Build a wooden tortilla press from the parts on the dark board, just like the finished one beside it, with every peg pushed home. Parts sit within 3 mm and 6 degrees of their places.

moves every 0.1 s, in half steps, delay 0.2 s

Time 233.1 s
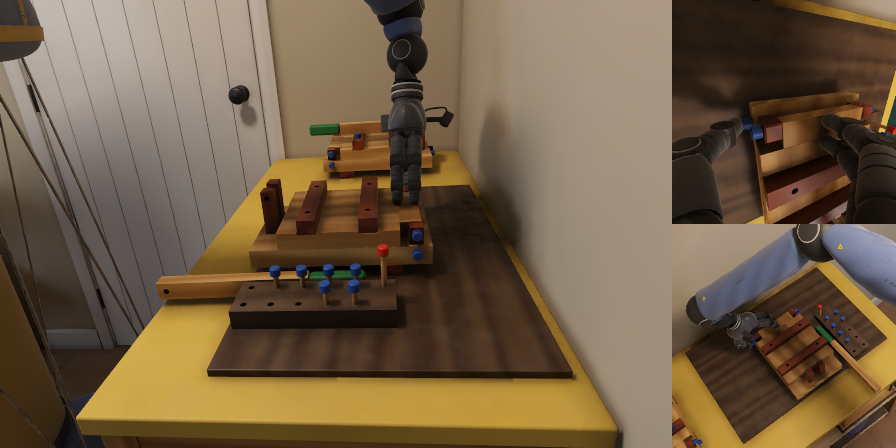C524 R527575449493592461482461410099t500437678i515558678m485559678e476431418

R497488513498500501500t500498499i500503499m500503499
Rt500499500
R497492503499500498500i500499500m500499500
hold
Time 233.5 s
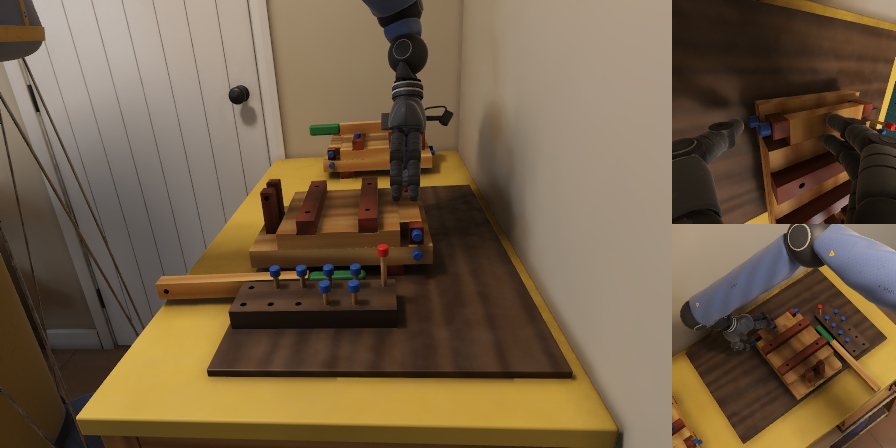C524 R527574451492591460482459411108t500435676i515565678m485565678e475430422

hold
R499498502
hold
hold
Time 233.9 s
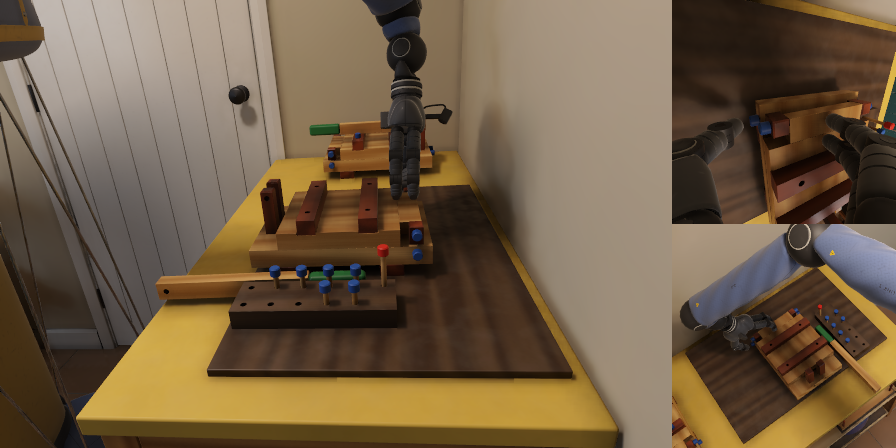C524 R527574451493591459482459411108t500434676i515564678m485564678e475430422

hold
R496488501t500508500i500491500m500491500
R496478501t500512500i500488500m500488500
R498460501i500488500m500488500
R498444501t500506500i500488500m500488500
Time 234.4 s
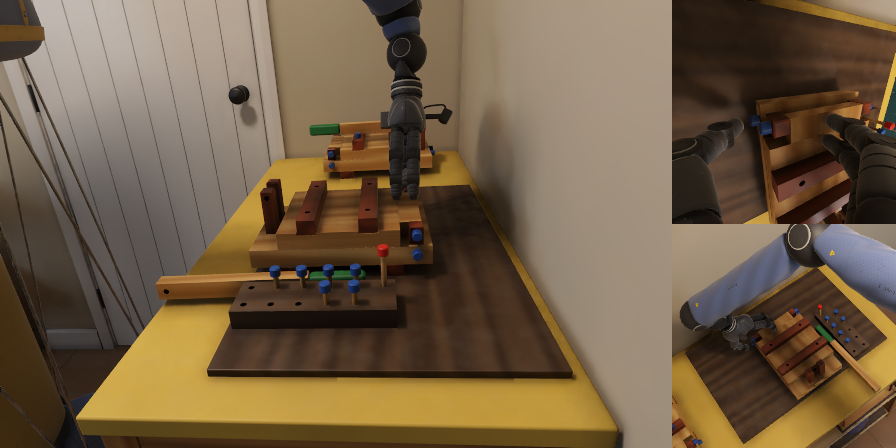C524 R527573451493591459482459411099t500439676i515560678m485560678e475428421

R495434497t500504500i500488500m500488500
R494434491t500505500i500488500m500488500
R487448474502496501500t500510500i500488500m500488500
R481464457504492501500t500512500i500488500m500488500
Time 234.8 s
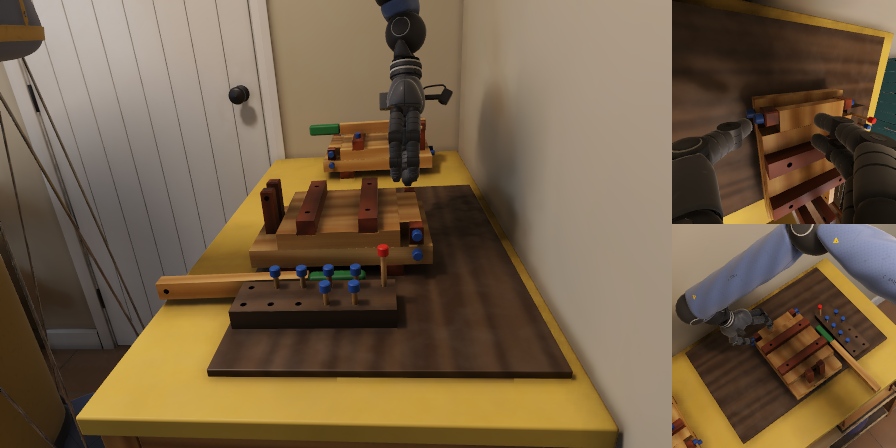C524 R527560450493591460482459410072t500448676i515543678m485543678e476419416

R472482439508490500500t500512500i500488500m500488500
R467492430510490499500t500512500i500488500m500488500
R466498424510490499500t500512500i500495500m500494500
R466496426510488499500t500512500i500495500m500495500
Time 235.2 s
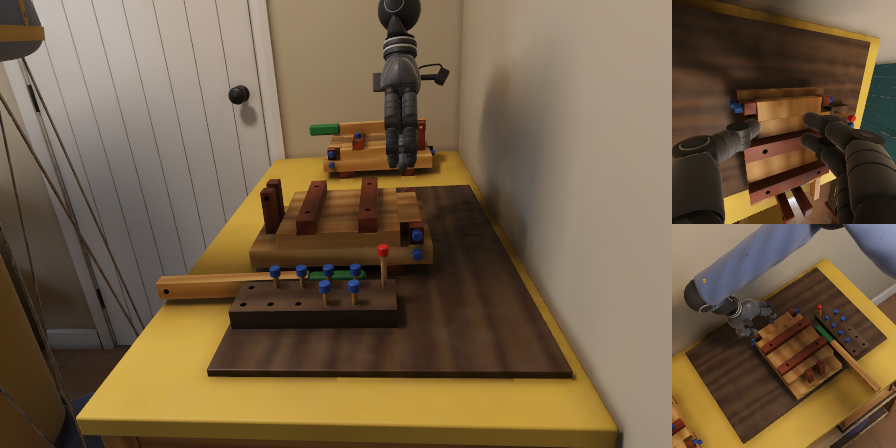C524 R523556441496593463488463408047t500461676i515530678m485530678e476411397

R464496427510488499500t500501500
R464496427511488501500t500507498i500490498m500491498
R466496426511488501500t500502500i500499500m500499500e470506386
R466498424510488499500t500509498i500495498m500495498e463514381
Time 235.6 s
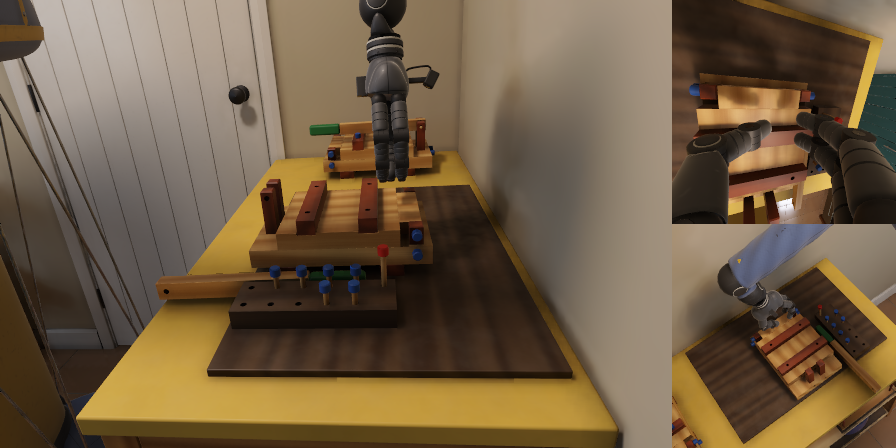C524 R516556424500596470496470405030t500471676i515524678m485524678e472406374

R466500424510488499500t500500501i500502501m500502501e457520383
R466498426510488499500t500502500i500498500m500498500e448530379
R466492426510488499500t500508497i500493498m500493498e445522384
R464496427510488499500t500500501i500502501m500502501e441514393
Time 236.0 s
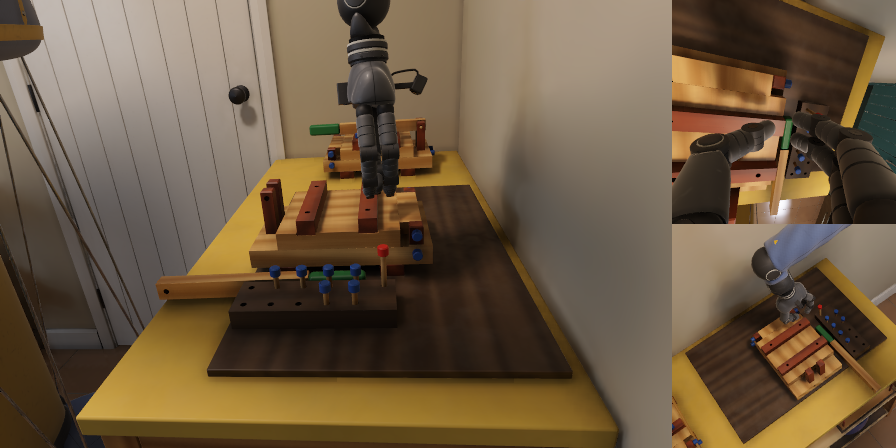C524 R509556408502598478505478403021t500477676i515520677m485521677e462409347

R467496428510488497500e436524395
R464502427510490499500
R471498427510490499500
R471510435508490500500t500499500i500501500m500501500
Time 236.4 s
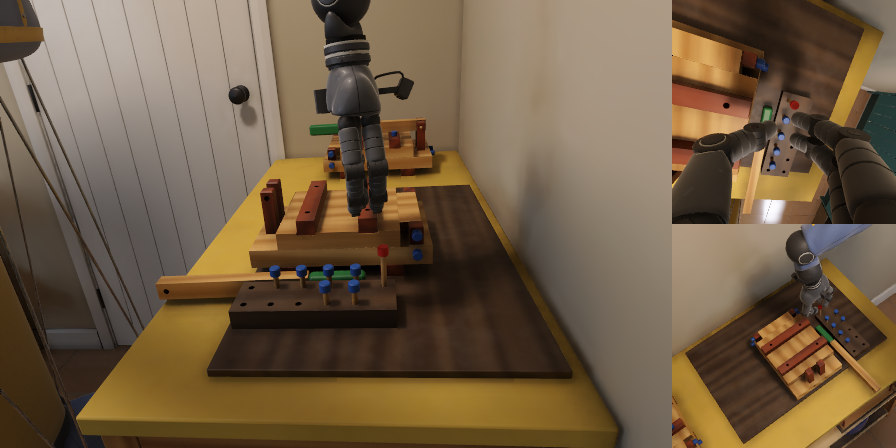C524 R502556392505599486514485402021t500477676i515521678m485521678e448413324

R478526454506492498500
R487542472504494499500
R493558487
R496560499
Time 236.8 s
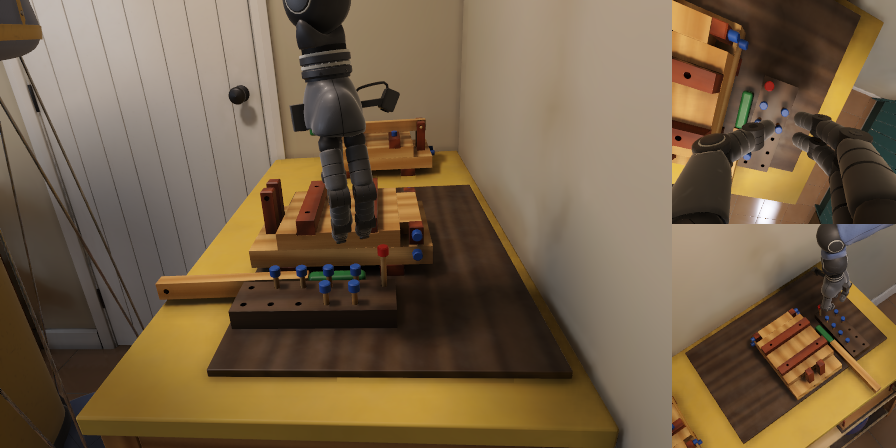C524 R497560380506599492520491402024t500476677i515522678m485522678e439416313

R497548503
R498528501
R496510499
hold
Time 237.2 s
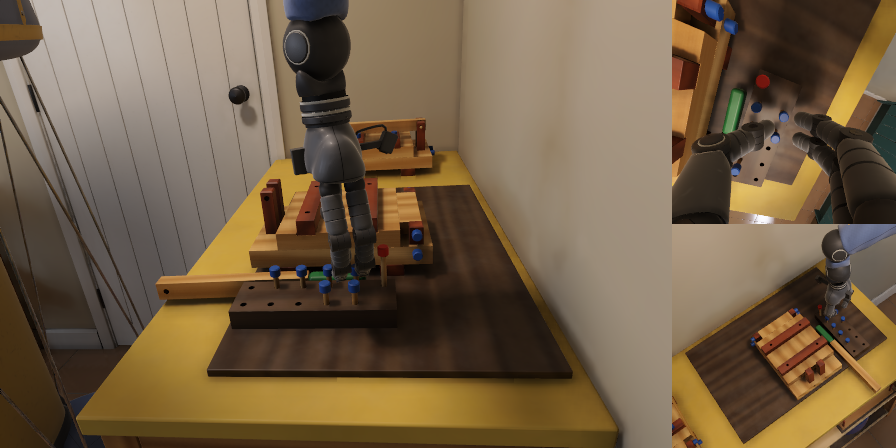C524 R497572379506600492521491403024t500476677i515522678m485523678e441422315

hold
R499498502
R499498502
hold
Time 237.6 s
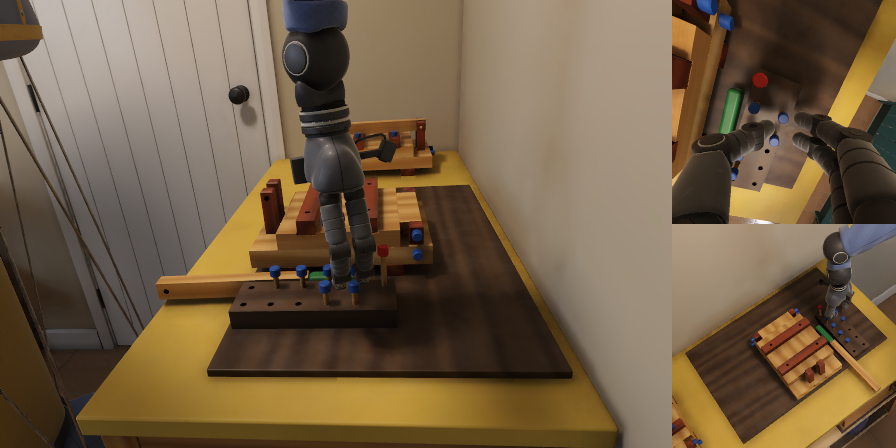C524 R497573379506599492521491403024t500476677i515522678m485523678e440422315

hold
hold
hold
R497502503500502500500
R497510503
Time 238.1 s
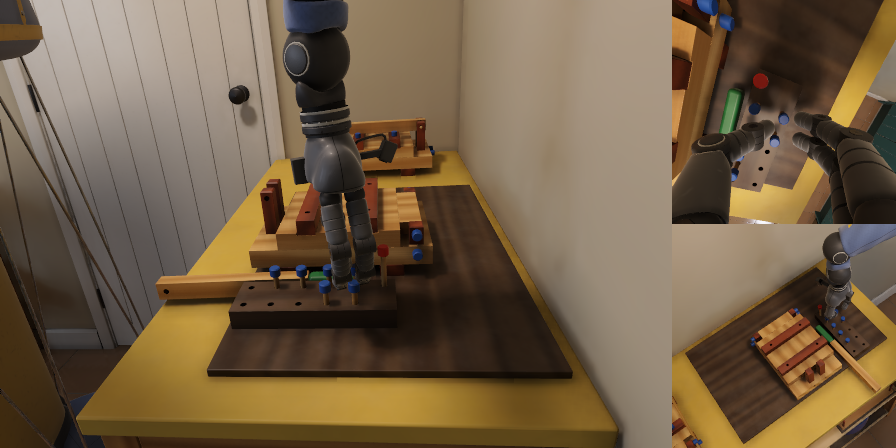C524 R497573379506600492521491403024t500476677i515522678m485523678e440422315

R497518503500502500500
R496522501500502500500
R496518501
R497510503
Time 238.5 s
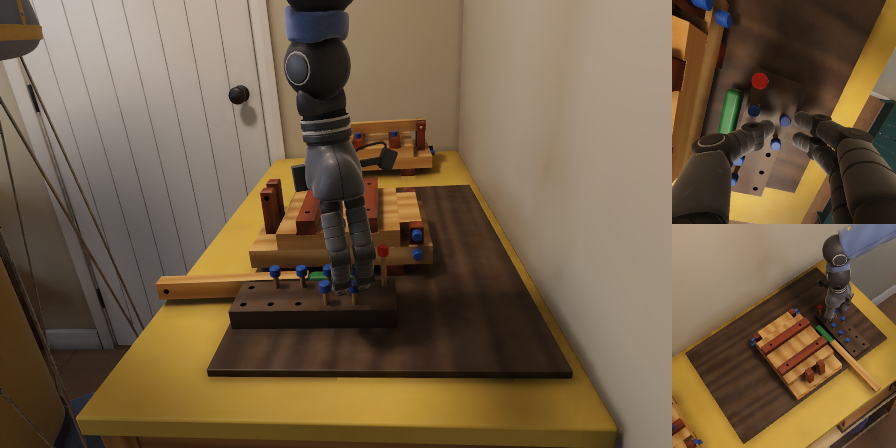C524 R497577379506600492519491402024t500476677i515522678m485523678e441425316

R499502502
hold
hold
hold
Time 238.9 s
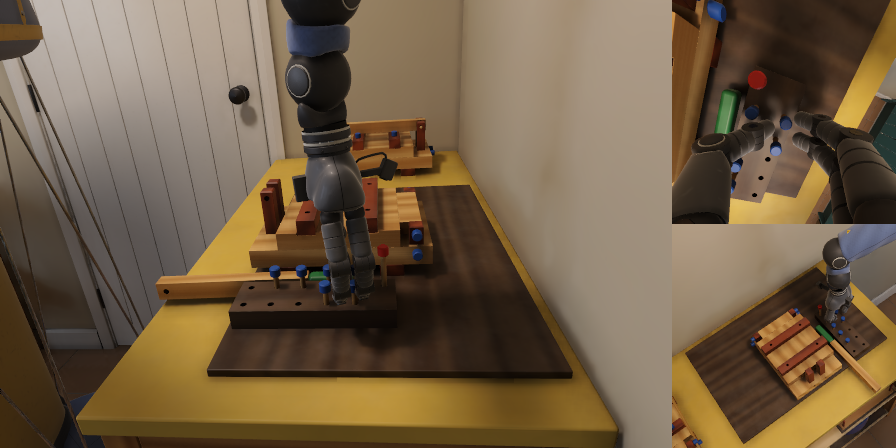C524 R497579379506600492519491402024t500476677i515522678m485523678e442426317

hold
R497498503t500505500i500494500m500495500
hold
Rt500505500i500494500m500495500
Rt500505500i500494500m500494500
Rt500505500i500494500m500495500
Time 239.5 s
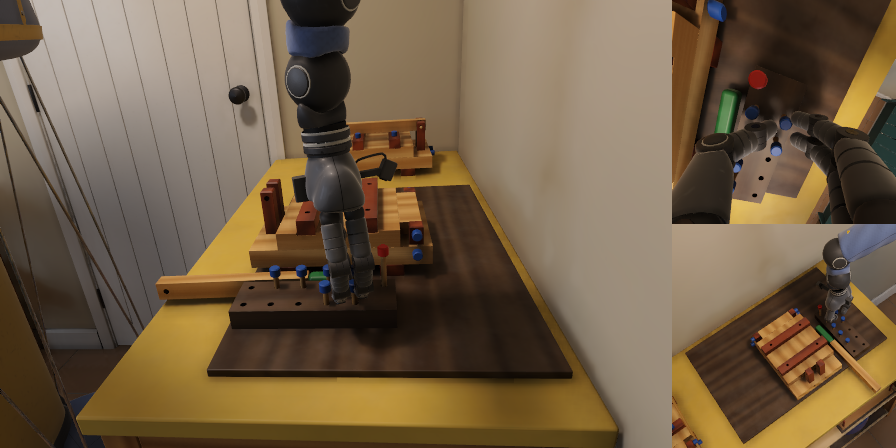C524 R496579379506600492519491402014t500481677i515517678m485518678e442426317

Rt500501500i500499500m500494500
Rt500499500m500494500
Rm500494500
Rt500505498i500495498m500497498
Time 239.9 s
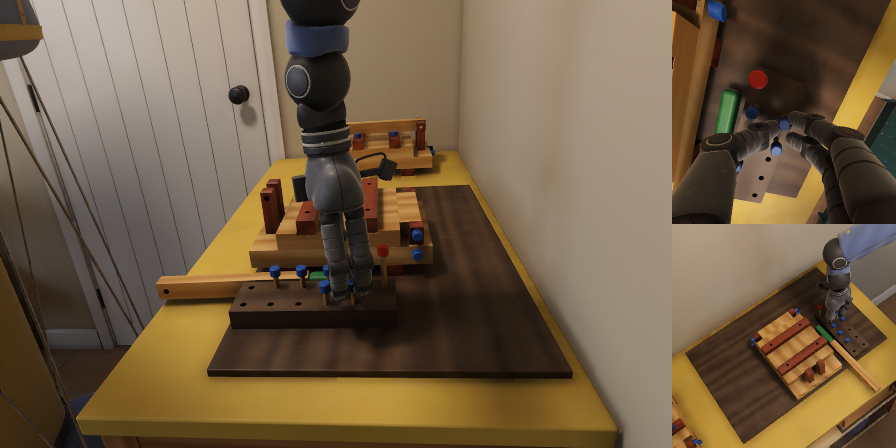C524 R496579379506600492519491402008t500482677i515515679m485511678e442426317

Rt500514495i500488496m500493496
R498490501t500521491i500483493m500488494
R499482502t500521489i500480491m500487493
R497466503t500519490i500477490m500490495
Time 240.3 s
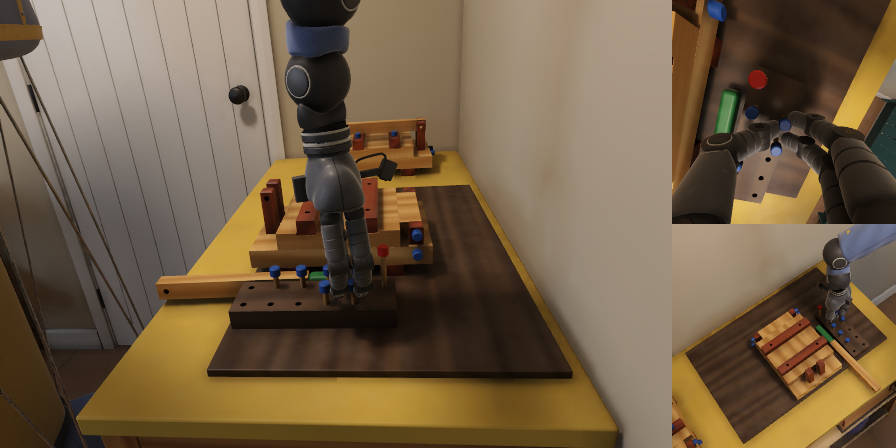C524 R496578379506600492519491402000t500487676i515516679m485503675e441425316

R497450505500498500500t500518491m500493497
R495428514500492500500i500476490e494466491
R492412525500484500500e496454491
R491402537498478499500
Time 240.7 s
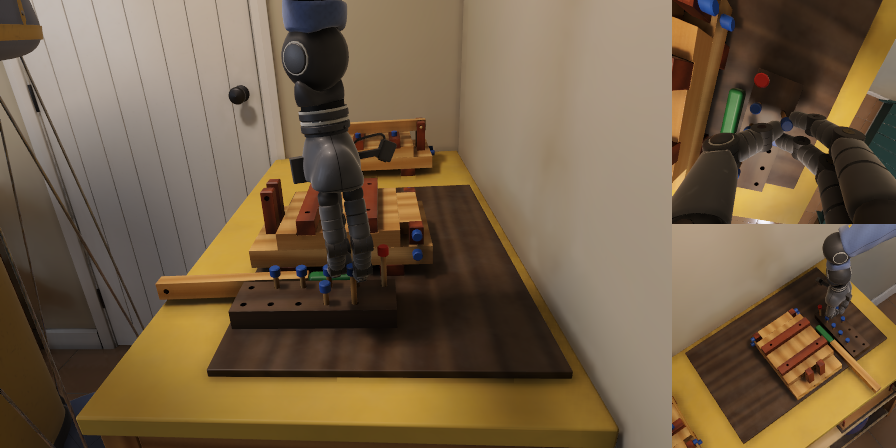C524 R496569380506600493522492403000t500488675i515516679m485499673e440420314

R490406548498472499500
R486424568498468499500
R481448587498468499500
R478474607498468499500e548486558
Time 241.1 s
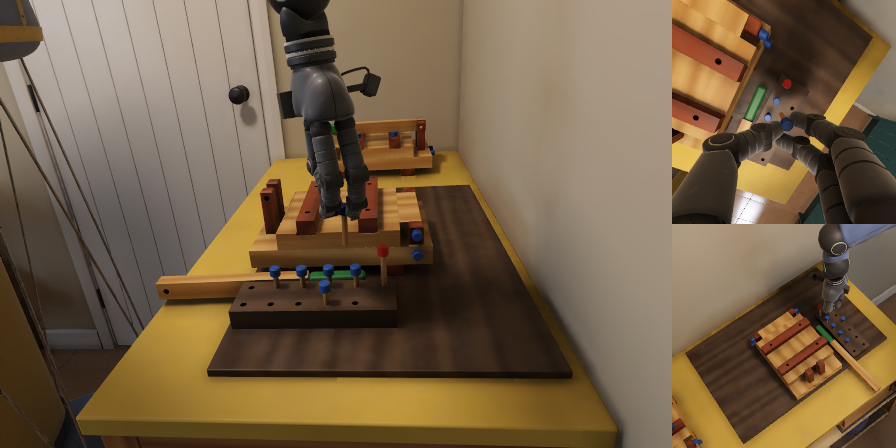C524 R494550390510599494540490409000t500488675i515516679m485499673e440411315

R475490618498468499500e558494574
R474498622498468499500e557502576
R474498622499468498500e553506577
R472498623499468498500e553504585
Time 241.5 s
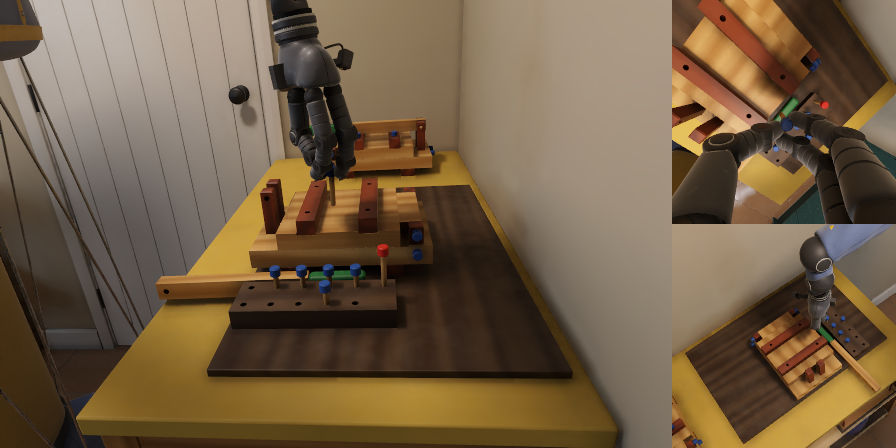C524 R490547414513599494560488421000t500488675i515516679m485499673e452409330

R473496621501468498500e550504588
R475500612501470498500e541506580
R478502599501474498500
R484508572499482498500t500517492i500475489
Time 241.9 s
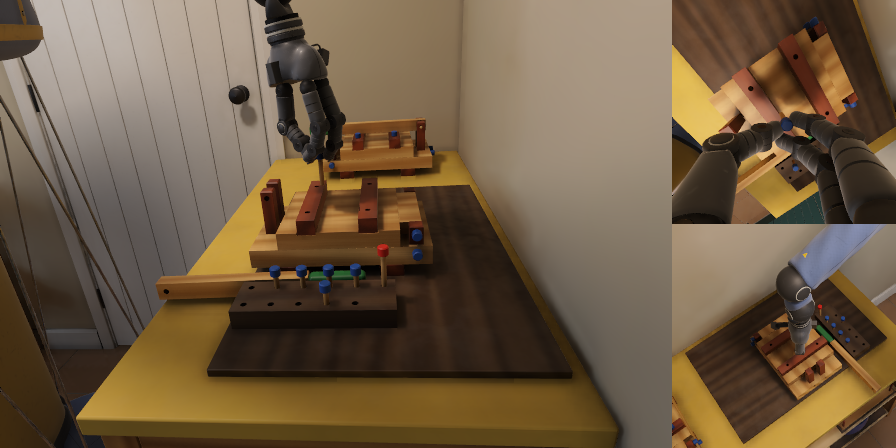C524 R485547439515599497577486437000t500488675i515516679m485499673e463409349

R487514547500488500500
R493514520
R497510505502498499500
hold
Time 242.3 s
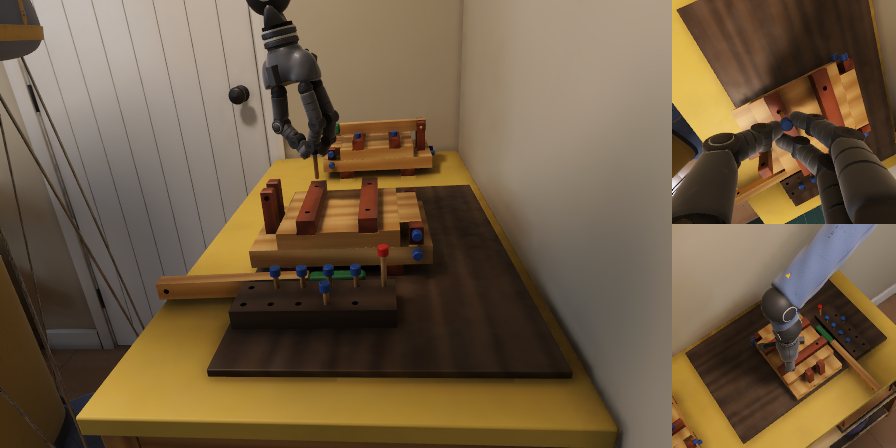C524 R483550450516599498583486445000t500488675i515516679m485499673e467411359

hold
hold
hold
hold
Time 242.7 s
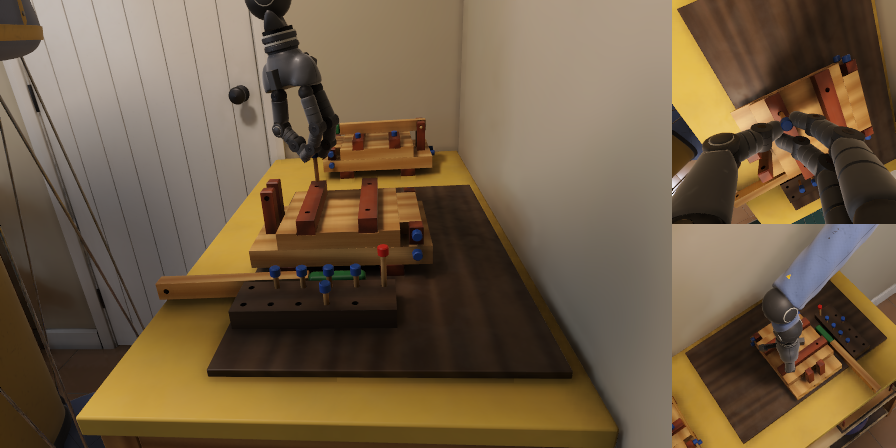C524 R483551450516599499583486446000t500488675i515516679m485499673e467412358

R497498503
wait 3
R496500501
R496504501498500501500
R496508499
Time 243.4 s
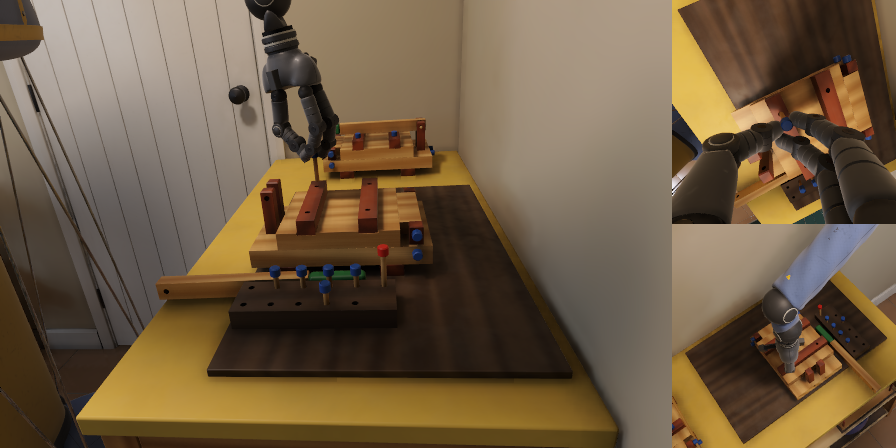C524 R483551450516599499583486445000t500488675i515516679m485499673e467412358

R496508501
R496506499i500474488
R498504499
R498506501
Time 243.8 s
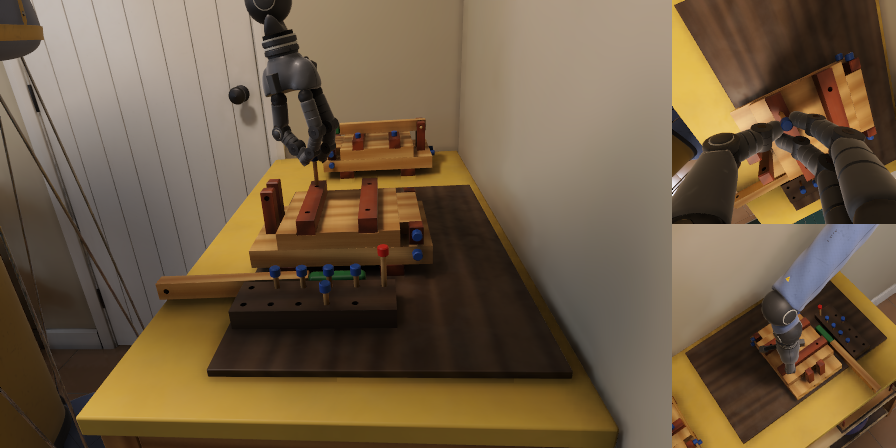C524 R483553450516599498583486446000t500488675i515516679m485499673e467413359

R497508503
R497512503
R499516502
R498518501
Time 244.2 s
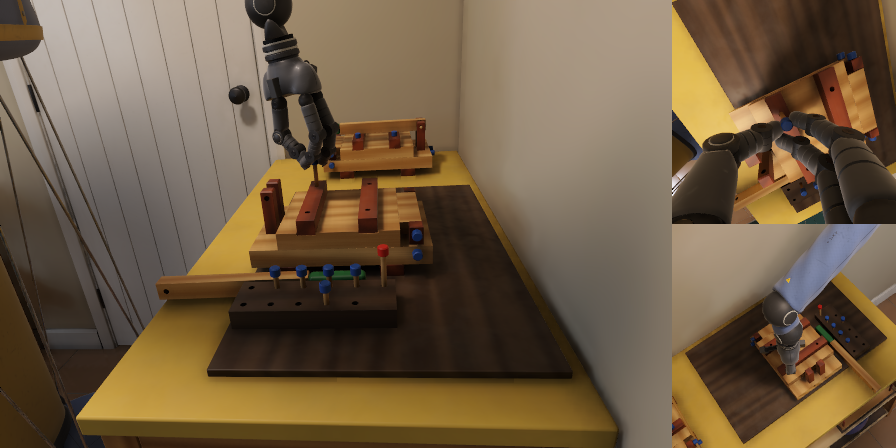C524 R483555450516599498583486446000t500488675i515516679m485499673e467415359

R498520501
R498518501t500516493
R498516501
R498512501
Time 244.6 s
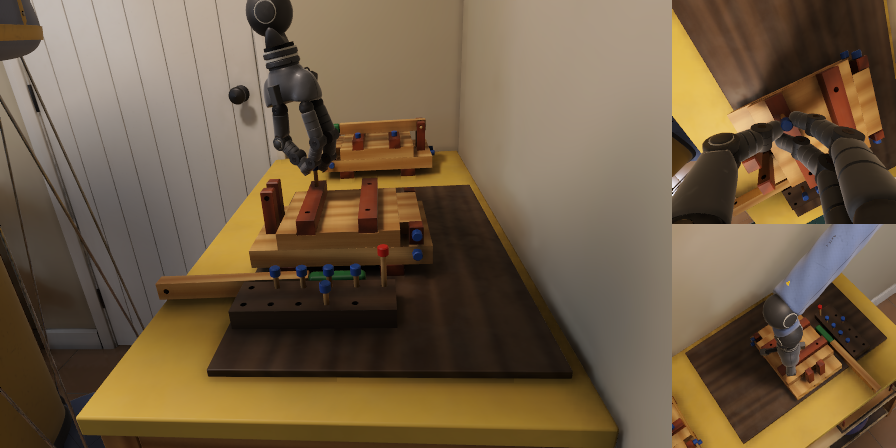C524 R483558450516599498583486446000t500488675i515516679m485499673e468417360

R499510502
hold
R498504501
hold
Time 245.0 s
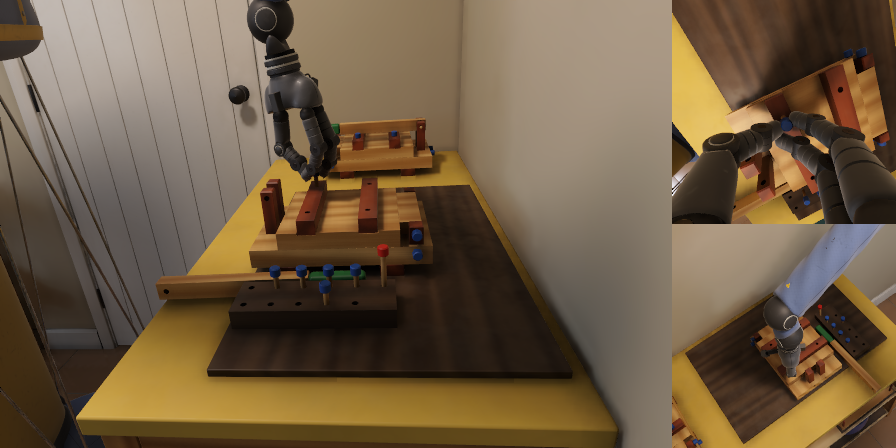C524 R483560450516599498583486446000t500488675i515516679m485499673e468419360

hold
hold
hold
hold
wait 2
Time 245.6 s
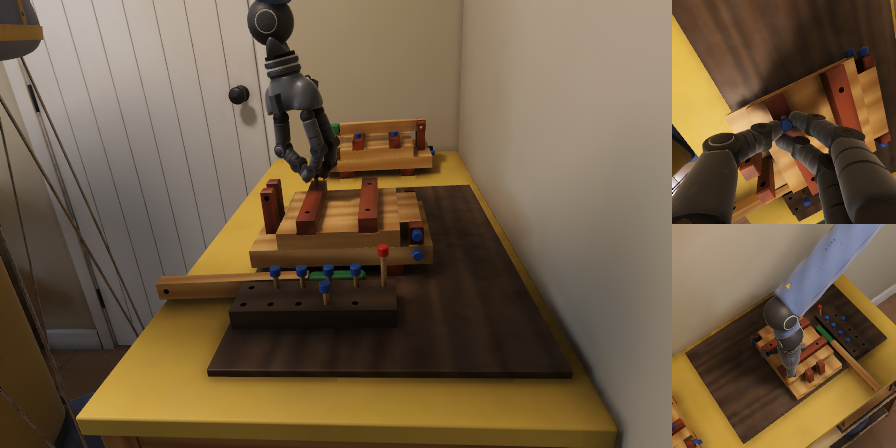C524 R483561450516599498583486446000t500488675i515516679m485499673e468419360

R497498503t500508497i500486495m500497499
Rt500501500i500499500m500499500
R499496502t500499500i500501500m500501500
R498494501t500497500i500502500m500503500
R498478501t500496499i500503499m500504499
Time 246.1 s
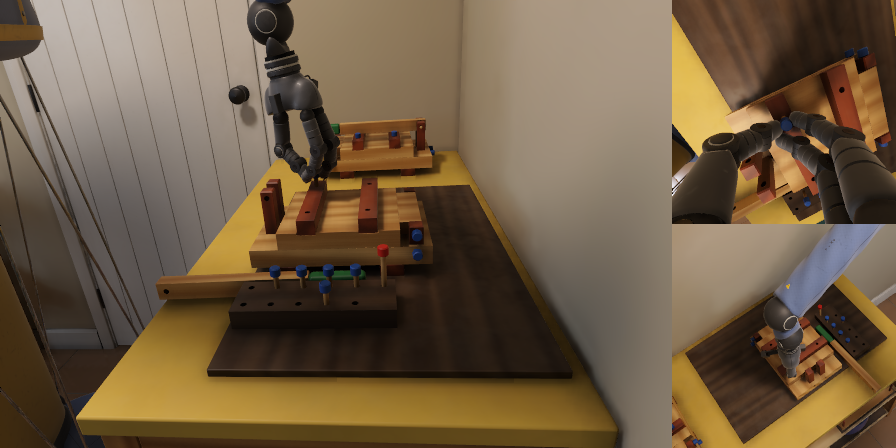C524 R483561450516599498583486446000t500486676i515517680m485500674e468419360

R501462502501500504500t500492500i500507499m500514502
R512462499506500517500t500492500i500506499m500517503
R523478492513500534500t500495501i500503500m500515504e483492459
R534494489520500546500m500510503
